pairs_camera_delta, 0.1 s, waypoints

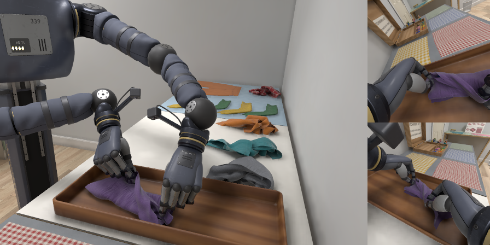R -121 133 657, 52 84 17, -17 30 -94, 0, tips 12 44 125, 16 54 126, 6 45 63, -10 43 56, -22 42 51. L -41 182 570, -28 92 29, 10 -27 96, 0, tips 16 -41 123, 16 -55 124, 7 -45 62, -10 -43 56, -22 -42 51. Base. Camera 401, 4 -94 -34

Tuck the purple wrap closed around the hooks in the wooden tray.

R: position x=+0 y=+0 z=-1 thumb thumb_x=+4 thumb_y=+22 thumb_z=-8 index index_x=+4 index_y=-21 index_z=-9 middle middle_x=+0 middle_y=+0 middle_z=+0 ring ring_x=+0 ring_y=-2 ring_z=+1 little little_x=+1 little_y=+0 little_z=+0 | L: position x=+1 y=-1 z=+1 thumb thumb_x=+0 thumb_y=+1 thumb_z=+0 index index_x=-1 index_y=+0 index_z=+0 middle middle_x=+0 middle_y=+1 middle_z=+7 ring ring_x=+0 ring_y=+2 ring_z=+6 little little_x=+1 little_y=+1 little_z=+3 | base forward=+0 left=+0 turn_left=-0.1
